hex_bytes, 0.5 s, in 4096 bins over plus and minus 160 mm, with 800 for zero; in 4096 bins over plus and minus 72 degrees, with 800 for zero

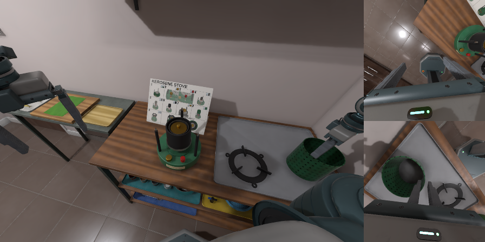R 583 503 320, 0 100 0, -90 0 -43, 23. L -352 292 240, 0 100 0, 84 0 55, 128. Base. Camera 688, 0 70 72, 100 0 0

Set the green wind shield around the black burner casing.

80580098E7FD805800DAF800800800800800800000800800800
